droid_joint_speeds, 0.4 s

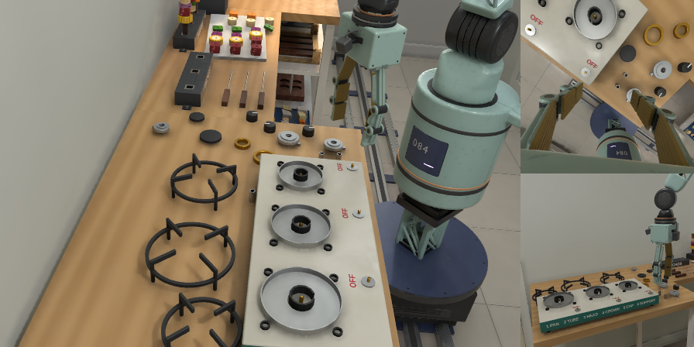R joints -3 16 132 0 31 15, 542 30 131, 0 0 -100, -21 -98 0, 107. Torso joints 28. Base. Camera 1406 683 743, -54 -60 -59, -77 63 7

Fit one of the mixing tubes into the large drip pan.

[0.11, 0.01, 0.05, 0.00, -0.06, -0.11, 0.62, 0.000, 0.000, -0.001, 0.000]
